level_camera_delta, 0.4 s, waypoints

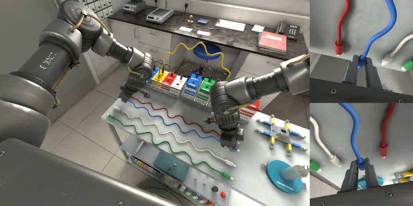R 331 570 220, 42 88 -23, 49 0 87, 14. L -166 574 492, -43 88 22, -46 0 -89, 14. Base. Camera 612, 0 78 63, 100 0 0

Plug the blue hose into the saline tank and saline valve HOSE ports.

R500426535528518542486 L528441519480482453486 B500500500
